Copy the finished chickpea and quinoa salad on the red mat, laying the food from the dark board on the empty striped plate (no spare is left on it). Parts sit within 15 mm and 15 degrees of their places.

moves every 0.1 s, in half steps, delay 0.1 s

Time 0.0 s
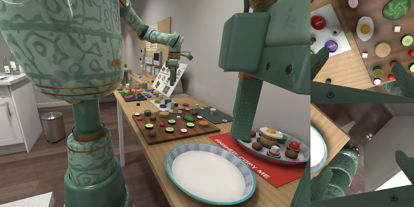C520 R524527277500600500479500402110e453482271 L525545466501600501480501402110e479475520

hold
L500492500
L500480500
L500462500
R498498500 L500444500
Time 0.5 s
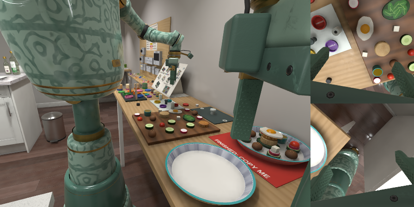C520 R524528277500600500479500402110e453482271 L525542466501600501480501402110e479474520

L500446500
L498462500
L498482500
hold
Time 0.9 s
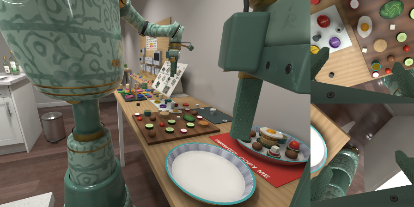C520 R524527277500600500479500402110e453482271 L525532466501600501480501402110e480469522

hold
L500500500
B500502504
B498507513
B496514525
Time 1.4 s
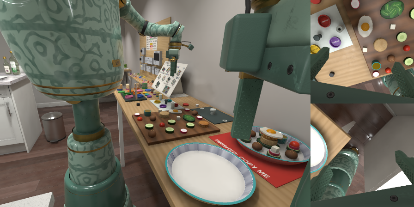C520 R525528278500600500480500402110e453482272 L524532467501600501480501402110e479469522

B494521538
B492527549
B490533560
B488537568
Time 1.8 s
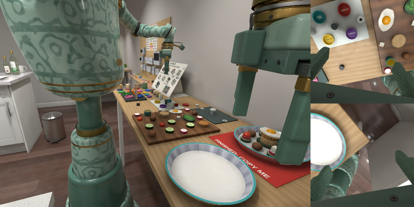C520 R538528301500600500492500400110e465482283 L514532488501600501493501400110e465469535

B487540573
B486542577
B486543579
B486543579
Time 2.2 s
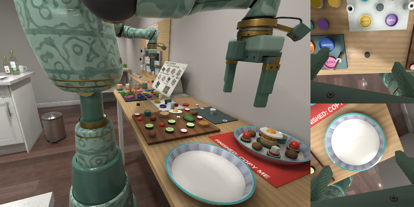C520 R553527343500600500513500401110e485482310 L490532522500600501514501401110e433469556

B487542576
B488539570
B489534562
B491528552
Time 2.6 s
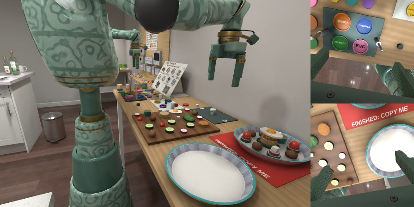C520 R559527389500600499534499406110e500482342 L458532549500600501535501406110e395468571

B494523541
B496516529
B497509516
L502498498
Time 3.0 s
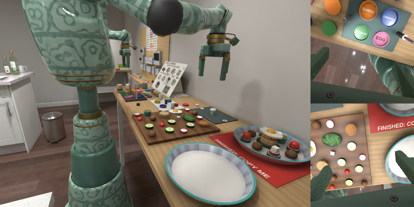C520 R558527411501600499544499410110e505482361 L441532560500600501545501411110e372468575

hold
hold
hold
hold
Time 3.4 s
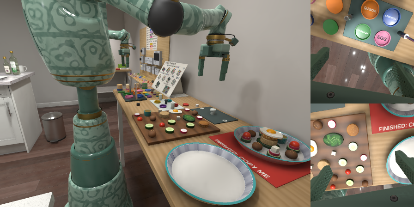C520 R558528412500600500545500411110e505482362 L440532560500600501545501411110e370468575

hold
hold
hold
hold
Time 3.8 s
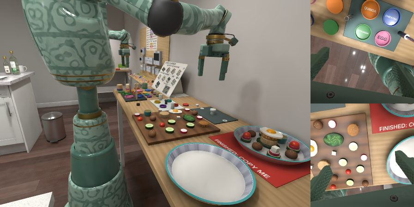C520 R558527412501600500545500411110e505482362 L440532560500600501545501411110e370468575

hold
hold
R500510500e505492491 L500510500e502504502
R500526500e510494487 L500526500e503514506
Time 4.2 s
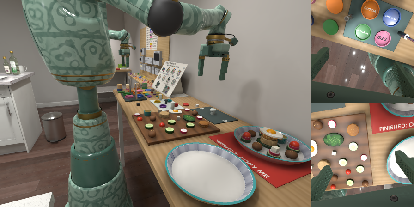C520 R558528412501600500545500411110e505482362 L440532560500600501545501411110e370468575

R500542498e512506484 L500542500e503528506
R500550500e511518488 L500548500e503536504
R500550500e509522491 L500550500e503538504
R500540500e507522493 L500542500e503534504
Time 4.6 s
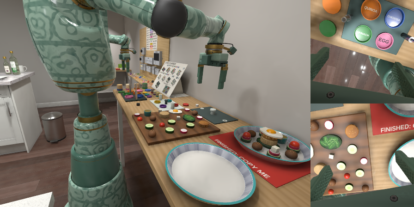C520 R558537412500600500545499410110e508483360 L440542560500600501545501411110e371474576

R500526498e507518493 L498528500e501526504
Re505504495
hold
L500498500
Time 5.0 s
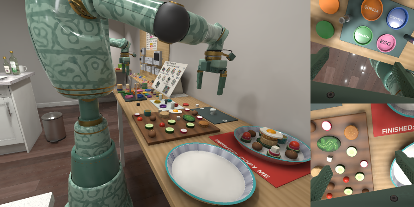C520 R558542412501600500545500410110e509486358 L440547560500600501545501411110e371479577

hold
hold
R498500500
R492502503500496500500
R481508509500490502500e496514503
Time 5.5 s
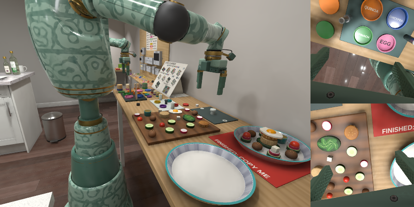C520 R557542412500600500545500411110e509486358 L440547560500600501545501411110e371479577

R464516517501484504500e490528503
R449522523501476506500e484540504
R437524525503470506500e476552503
R428524522503468506500e466562503
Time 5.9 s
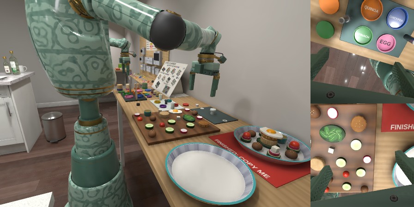C520 R549545416498600500557502418110e507491359 L440547560500600501545501411110e371479577

R425524512503468506500e458564500
R426522504504468503500e449566495
R428520492504470501500e438566490
R435514481502476498500e432562489
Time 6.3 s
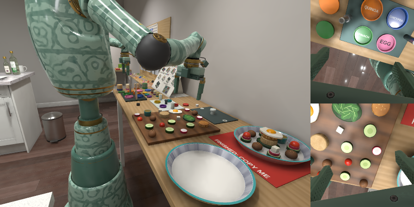C520 R534550418495600502575505434110e498504358 L440547560500600501545501411110e371479577

R445510469501480496500e432552487
R452508462499484496500e433544485
R460506459497490496500e440532486
R469504462496494497500e448522487
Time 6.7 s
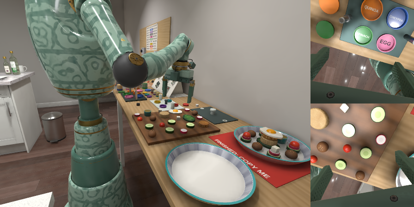C520 R523552411498600502583503445110e483516355 L440547560500600501545501411110e371479577

R478502469496496497500e460514489
R487502482e477508493
R495500491498498498500e492502497
hold
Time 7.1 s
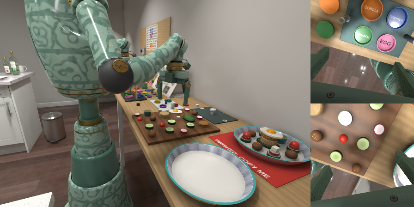C520 R519553406500600501585500447110e474519353 L440547560500600501545501411110e371479577

hold
R498546500e479518511
R498592500500500502460
R498612498500500502460
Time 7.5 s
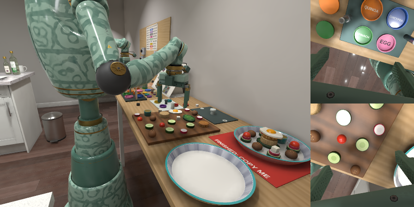C520 R519559406500600500585500447109e472520353 L440547560500600501545501411110e371479577

R498604498500500500460
R498566498500500498480
hold
hold
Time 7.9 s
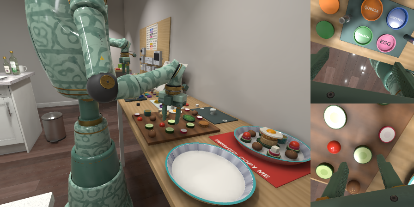C520 R518576405499600500585501447050e463529360 L440547560500600501545501411110e371479577

R500500500
R500504500
R500522500500502498500
R500538500e483510512
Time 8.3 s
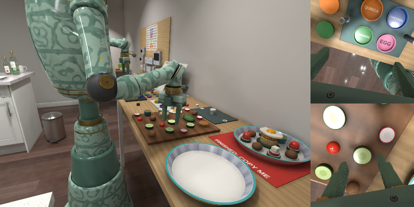C520 R519577405500600500585500447050e462529360 L440547560500600501545501411110e371479577

R498544500e483510512
R500536498e489506508
R500526498
R500516500
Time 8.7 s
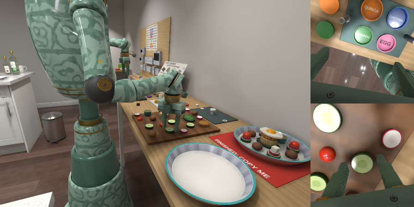C520 R519585405500600500584500447050e460530363 L440547560500600501545501411110e371479577

hold
R500502500500500498485
hold
R498500500500500500500
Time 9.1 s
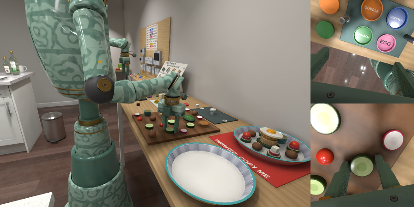C520 R519587405501600500585499447038e459531363 L440547560500600501545501411110e371479577

hold
R500496498
R503476492
R507456475
R514456438
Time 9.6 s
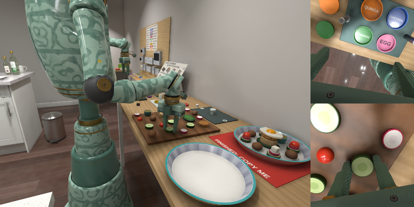C520 R519585405501600500584499447037e459530362 L440547560500600501545501411110e371479577

R523468398e496466442
R530484375e490464441
R530494367e491464447
R530500363e494466452
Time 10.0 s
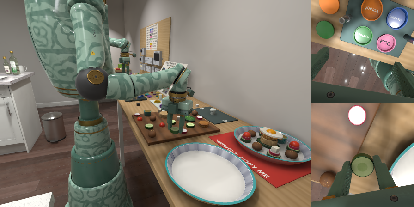C520 R523578386501600500585500447037e459524352 L440547560500600501545501411110e371479577

R530500365e497470462
R530502365e504472469
R530504365e511476476
R530514367e522480485
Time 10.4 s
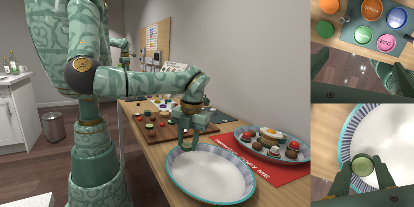C520 R529578358500600501585500447037e458517343 L440547560500600501545501411110e371479577

R528528375e532486496
R522538406e533494506
R514542438
R506536471
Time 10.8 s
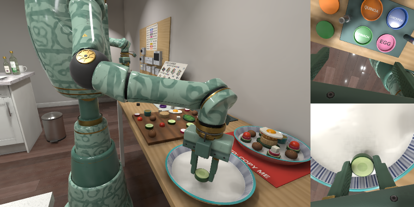C520 R535583333500600501585501447037e464514342 L440547560500600501545501411110e371479577

R501526490
R500514500
hold
hold
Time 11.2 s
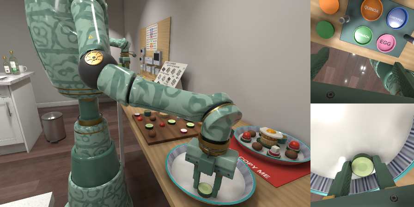C520 R536588329500600500585500447037e467515343 L440547560500600501545501411110e371479577

hold
R500502502500500500509
hold
hold
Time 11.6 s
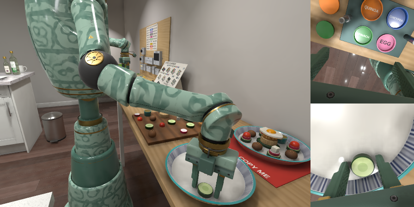C520 R536589329500600500585500447046e467515343 L440547560500600501545501411110e371479577

hold
R498484500
R498456502
R503442524500506500500
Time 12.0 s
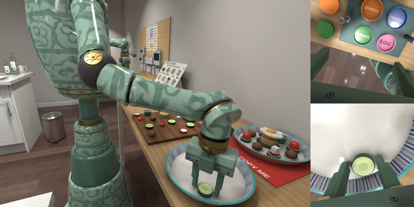C520 R536587329501600500585500447046e466515343 L440547560500600501545501411110e371479577

R506446560500512502500
R508462592500516502500
R511480614500518502500
R511494626500520502503e517528534
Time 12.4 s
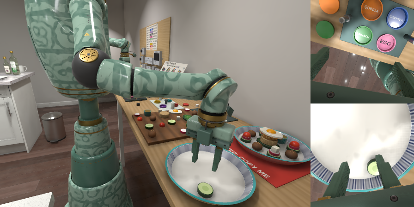C520 R537577343500600499580499440046e465513341 L440547560500600501545501411110e371479577

R511500628502520500500e520532544
R511500630502520500500e525532549
R513498627502520500500e532528554
R513498627500518500500e532528560
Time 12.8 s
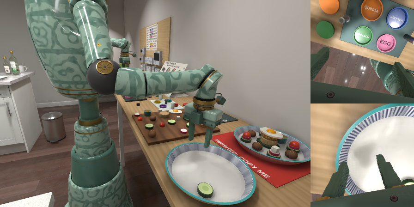C520 R540577369500600499570500429049e469519349 L440547560500600501545501411110e371479577

R511498628500518500500e533526568
R511498626502518500500e532524574
R511498628502520500500e533522582
R510500622500520500500e531518583
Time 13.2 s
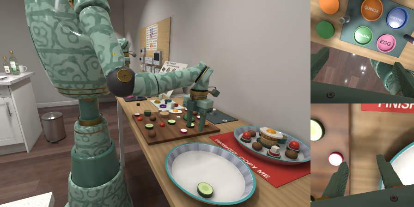C520 R542576396500600500559500419049e476525363 L440547560500600501545501411110e371479577

R509500612500518500500e527514579
R508498590502514500500
R505498554502510500500
R501498526500506500500
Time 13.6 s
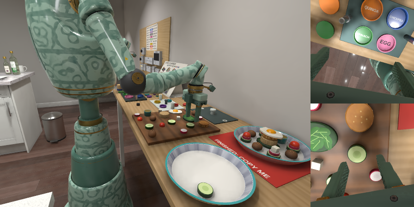C520 R545577417500600500549500413049e482528380 L440547560500600501545501411110e371479577

R499498510
hold
hold
R499520496502500500500
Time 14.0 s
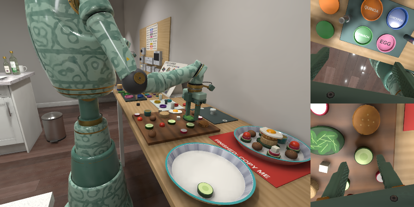C520 R545576419500600500547500412049e483528383 L440547560500600501545501411110e371479577

R499540494
R497544494
R499536496
R500524498500502498500
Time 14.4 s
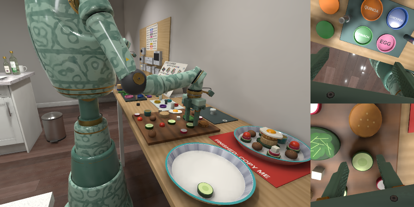C520 R544584418500600500547500412049e482528382 L440547560500600501545501411110e371479577

R500514500
hold
R500502500502500500486
hold
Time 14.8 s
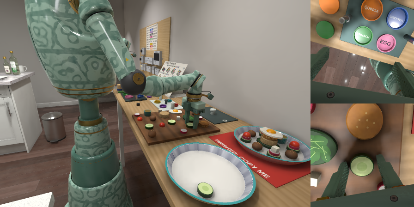C520 R545587418500600500547500411049e481529382 L440547560500600501545501411110e371479577

hold
hold
R500496498
R501476492500502500497
R505456475500508500500
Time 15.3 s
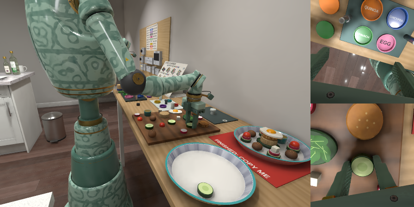C520 R545587418500600501547501412038e481529382 L440547560500600501545501411110e371479577

R514456436498518500500
R520470394498528500500
R525484370500532502500
R528494361500534502500
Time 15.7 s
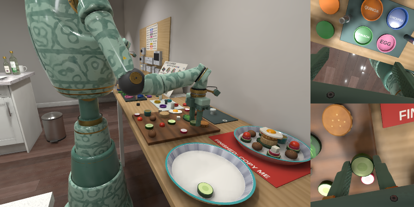C520 R547579406501600500536500407037e481527375 L440547560500600501545501411110e371479577

R529500359500534500500
R527500359498532500500e502476453
R527500357498532500500e509474460
R526504361498532500500
